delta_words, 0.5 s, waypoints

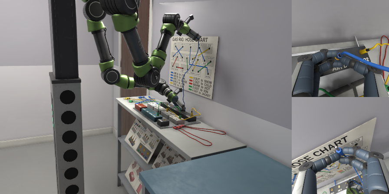R 309 -24 1386, 84 47 27, 16 27 -95, 0, tips 0 -8 129, 12 13 132, -12 2 129. L 267 433 1414, 70 71 -6, 12 -21 -97, 0, tips 0 7 128, 12 -13 132, -12 1 127. Base. Camera 1334, 1 24 97, 100 -3 0

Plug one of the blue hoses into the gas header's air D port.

R right 0 open 1t500504499i500490494m500500500 L right 0 tipaway 0 open 1t500502500i500498500m500498500 B500500500
